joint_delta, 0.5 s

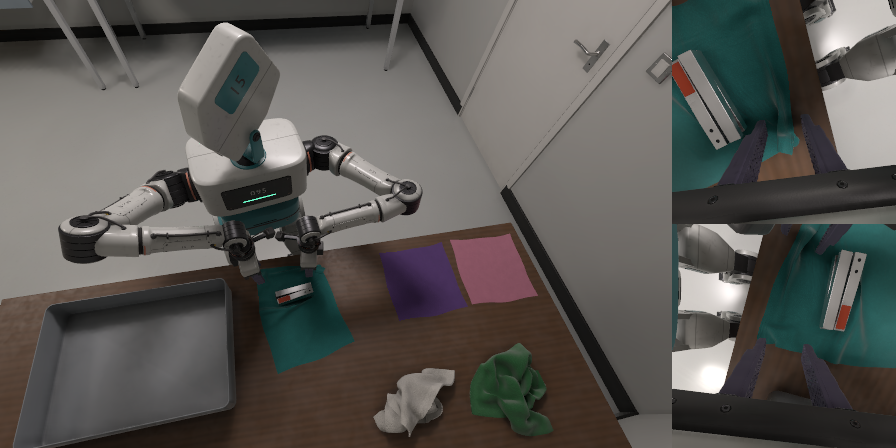R joints 129 29 -113 129 115 -63 -2, 305 -67 884, 1 10 -99, 100 -1 1, 50. L joints 98 34 -94 128 95 -86 -15, 315 99 831, 0 0 -100, -95 32 0, 48. Torso joints 249. Base. Camera 752 -38 1888, -46 23 -86, 35 93 6

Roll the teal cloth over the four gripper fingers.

L481499484502471512499500 B500500500
